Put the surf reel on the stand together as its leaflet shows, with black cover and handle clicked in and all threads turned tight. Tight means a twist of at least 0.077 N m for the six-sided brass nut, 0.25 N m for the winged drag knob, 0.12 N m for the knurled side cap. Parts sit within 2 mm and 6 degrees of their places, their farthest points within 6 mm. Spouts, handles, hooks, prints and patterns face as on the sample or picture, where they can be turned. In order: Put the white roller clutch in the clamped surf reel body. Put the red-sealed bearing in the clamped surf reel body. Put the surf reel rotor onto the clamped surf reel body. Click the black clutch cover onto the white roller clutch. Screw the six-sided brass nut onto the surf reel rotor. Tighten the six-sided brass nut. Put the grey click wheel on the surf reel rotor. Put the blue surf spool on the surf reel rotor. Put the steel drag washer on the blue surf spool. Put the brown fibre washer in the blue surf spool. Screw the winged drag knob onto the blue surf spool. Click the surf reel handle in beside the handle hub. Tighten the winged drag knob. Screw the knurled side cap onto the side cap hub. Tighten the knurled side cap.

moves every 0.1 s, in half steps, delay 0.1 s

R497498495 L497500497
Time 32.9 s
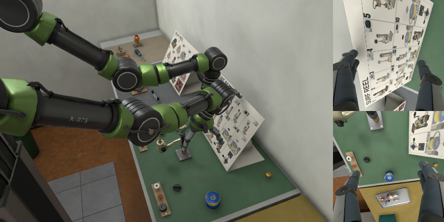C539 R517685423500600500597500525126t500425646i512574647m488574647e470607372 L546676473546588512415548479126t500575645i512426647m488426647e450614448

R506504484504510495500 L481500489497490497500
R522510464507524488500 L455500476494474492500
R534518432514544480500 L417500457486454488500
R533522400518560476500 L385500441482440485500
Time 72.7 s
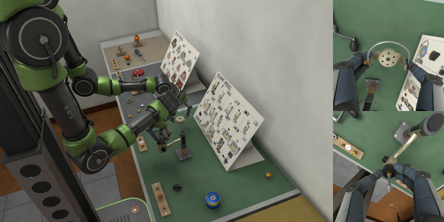C539 R472700449500600501587500451022t500480644i512519646m488519646e426638379 L496716504500600500594500533069t500544645i512458647m488458647e396638482

R499524499
R499528499
R499530499
R499534499
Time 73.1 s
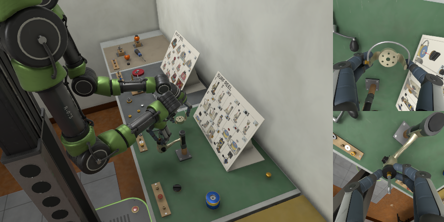C539 R472701449500600501587500451022t500480644i512518646m488519646e426638379 L496716504500600500594500533069t500544645i512458647m488458647e396638482

R499536499
R499538499
R497540497
R500500500500500500500
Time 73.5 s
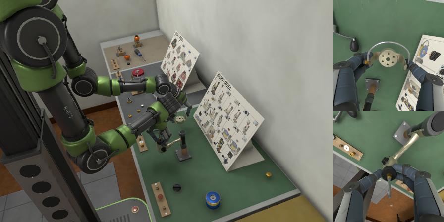C539 R473702450500600501587500451021t500480644i512517645m488520645e427638379 L496716504500600500594500533069t500544645i512458647m488458647e396638482

R499498499
hold
hold
hold
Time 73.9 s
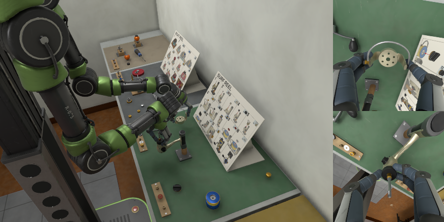C539 R472702450500600500587500451022t500480644i512517645m488520646e426639378 L496716504500600500594501533069t500544645i512458647m488458647e396638482

hold
R499502499
R499500499
R499498499
hold
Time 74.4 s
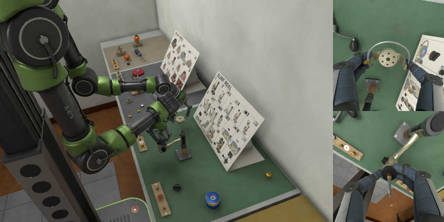C539 R472702450500600501587500451022t500480644i512517645m488520646e426638378 L496716504500600500594500533069t500544645i512458647m488458647e396638482

hold
Rt500522490i500482493m500481493
R499500499t500508497i500494498m500493498
Rt500499500i500501500m500501500
Rt500498500i500502500m500502500
Rt500498500i500503500m500503500
R497498500t500497500i500504500m500504500
R497482500t500494501i500508500m500506500
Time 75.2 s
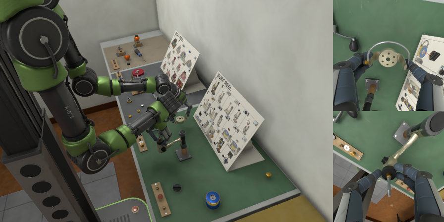C539 R473702450500600501587500451028t500476644i512521646m488523646e426638378 L496716504500600500594500533069t500544645i512458647m488458647e396638482

R499460499t500494501
R499436499t500497501
R499422499
R497420500499500501500
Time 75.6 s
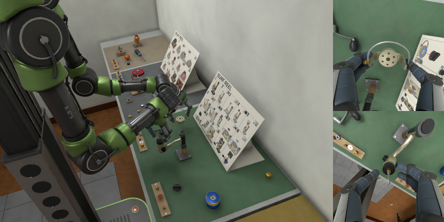C539 R473694450500600501587500451040t500471645i512528646m488528646e426638378 L496716504500600500594500533069t500544645i512458647m488458647e396638482

R499428499
R499450499
hold
hold
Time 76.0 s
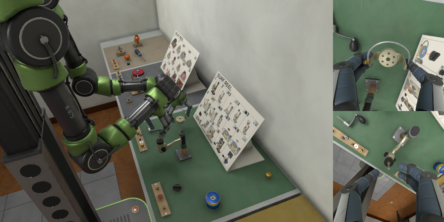C539 R473683449500600500587500451040t500471645i512528646m488528646e427638379 L496716504500600500594500533069t500544645i512458647m488458647e396638482

Rt500499500
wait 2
R509500464500518500500t500491500i500509500m500509500 L494466494
R521498426500536500500t500483500i500517500m500517500 L488430489
R533498382500556500500t500476500i500524500m500524500 L473394471
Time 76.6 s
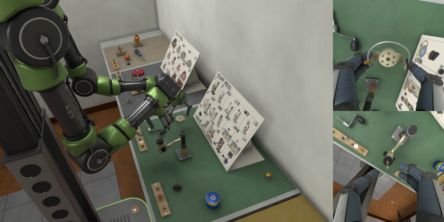C539 R474683447499600500585501447049t500466645i512532646m488532646e426638379 L496714504500600500594500533069t500544645i512458647m488458647e396638482

R540496358500568497500t500474500i500527500m500527500 L455380451500502500500
R542498346500574497500t500480500i500520500m500520500 L438378432
R542496349499574499500t500489500i500512500 L429386418
R537498372499566499500 L427402400
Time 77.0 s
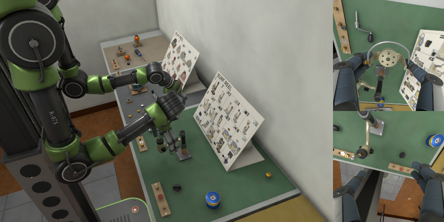C539 R481682424500600501558501419105t500438646i512560647m488560647e415638371 L489694496500600500595500533069t500544645i512458647m488458647e386638480

R531498402499554499500m500502500 L433418385
R519500440497534500500 L441438368
L451456358500502500500
R501502490 L460474351
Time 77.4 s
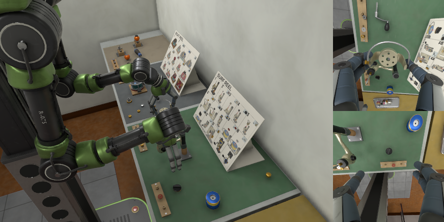C539 R486681408499600501532501405110t500436646i512563647m488563647e407637372 L477679474500600500595500532069t500544645i512458647m488458647e375637483

R497502497499502499500 L470488355
L481496373
R497500500 L485500400
L490502438
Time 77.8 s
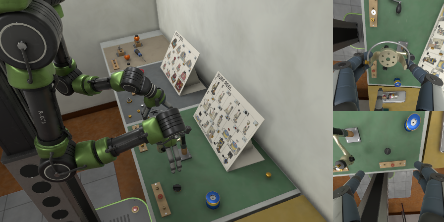C539 R486682408500600500531500405110t500436646i512563647m488563647e406637372 L473677452501600501595499532069t500544645i512458647m488458647e380638485

hold
hold
L497500497
hold
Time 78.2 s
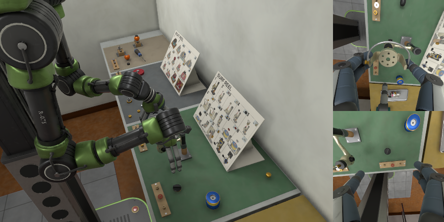C539 R486681408500600500531500405110t500436646i512563647m488563647e406637372 L473678449500600500595500532069t500544645i512458647m488458647e381638485

hold
L497516500
L496530501
L496540501
L496536501
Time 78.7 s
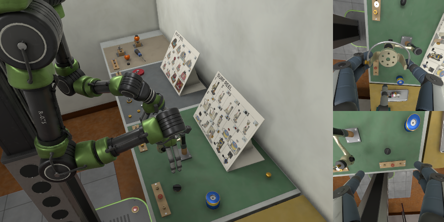C539 R486681408500600500531500405110t500436646i512563647m488563647e406637372 L472680449500600500595500532069t500544645i512458647m488458647e380638485

L497530500
L497524500
L497516500
hold
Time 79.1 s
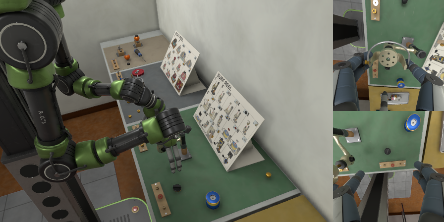C539 R486681408500600500531500405110t500436646i512563647m488563647e406637372 L472685449500600500595500532069t500544645i512458647m488458647e380638486

hold
hold
L499520499
L499538499
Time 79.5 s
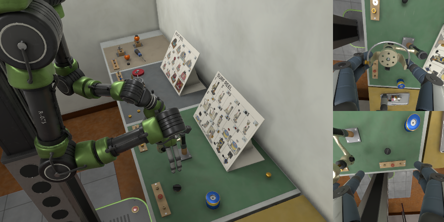C539 R486681408500600500531500405110t500436646i512563647m488563647e406637372 L472686449500600500595500532069t500544645i512458647m488458647e380638486

L497548500
L497542500
L497536500
L496530499
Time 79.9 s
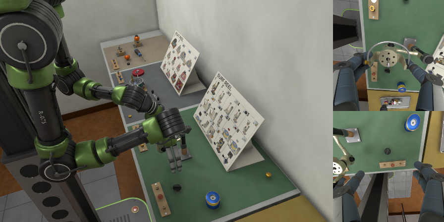C539 R486681408500600500531500405110t500436646i512563647m488563647e406637372 L472694449500600500595500532069t500544645i512458647m488458647e379638486

L496522499
hold
hold
hold
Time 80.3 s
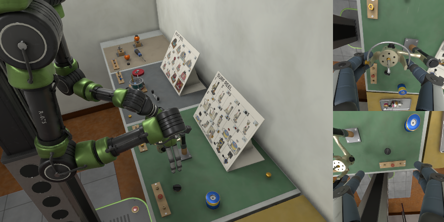C539 R486681408500600500531500405110t500436646i512563647m488563647e406637372 L472696449500600500595500532070t500545645i512458647m488458647e379638486

L499500499t500493500i500506500m500506499
L499498499t500498500i500502500m500502500
Lt500501500i500499500m500499500
L499496499t500502500i500498500m500498500
L499486499t500503500i500496500m500496500
L497472500t500504500i500495500m500495500
L497454500t500504500i500495500m500495500
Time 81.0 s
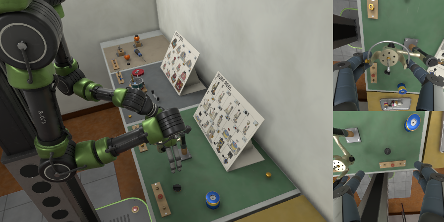C539 R486681408500600500531500405110t500436646i512563647m488563647e406637372 L472694449500600500595500532077t500548645i512454647m488455647e379638486

L497442500
L497440500t500501500
L499446499t500499500
L497464500499500501500t500499500
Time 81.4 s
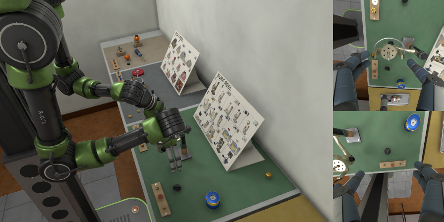C539 R486681408500600500531500405110t500436646i512563647m488563647e406637372 L472685449500600500595500532082t500550645i512451647m488452647e380638486

hold
L497494500
hold
hold
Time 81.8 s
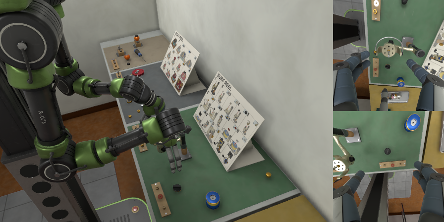C539 R486681408500600500531500405110t500436646i512563647m488563647e406637372 L472682449500600499595501532081t500550645i512451647m488452647e380638486

hold
L482502513501480499500t500491500i500508500m500508500
L467502526500458500500t500487500i500512500m500511500
L453502538500434500500t500487500i500512500m500512500
L450504541500420500500t500488500i500512500m500512500
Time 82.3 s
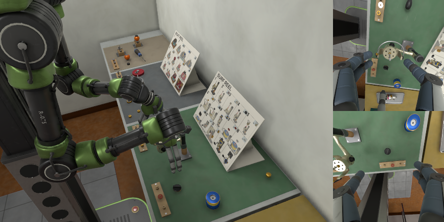C539 R486681408500600500531500405110t500436646i512563647m488563647e406637372 L468682452500600499587501549061t500539645i512461647m488461647e378638487

L450508541500414500500t500488500i500512500m500512500
L451516539501412501500t500488500i500512500m500512500
L454524536501412501500t500488500i500512500m500513500
L457532533501410501500t500499500i500501500m500502500
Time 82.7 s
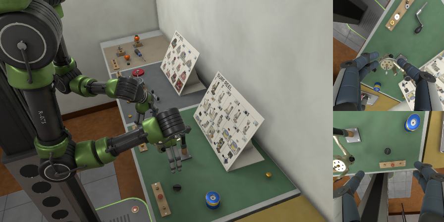C539 R486681408500600500531500405110t500436646i512563647m488563647e406637372 L460684459500600499552501585033t500525645i512474647m488475647e376637488

L462540530500412497500t500496499i500504499m500504499
L465546528497416494500t500497500i500504500m500504500
L471552525493420490500m500506500
L474556522488424486500t500497500i500504500
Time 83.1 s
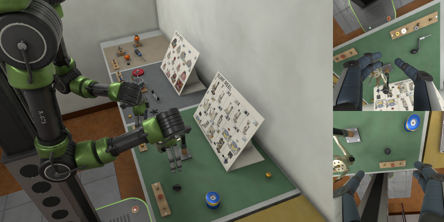C539 R486681408500600500531500405110t500436646i512563647m488563647e406637372 L455692464503600498505502600025t500521645i512479647m488479647e375637488

L476558519486422483500m500502499
L476560516484420485500t500494499i500504499m500504499
L478560515484416488500t500499500i500501500m500502500
L479560516483412492500t500497499i500503499m500503499
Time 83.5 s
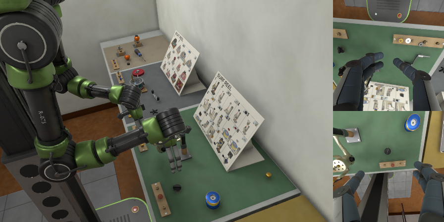C539 R486681408500600500531500405110t500436646i512563647m488563647e406637372 L451702467514599493460512591017t500517645i512482646m488483646e370636489

L479560516483408495500t500502501i500500501m500498501
L480558515484404499500
L480558515486402503500m500498501
L480558515489400509500
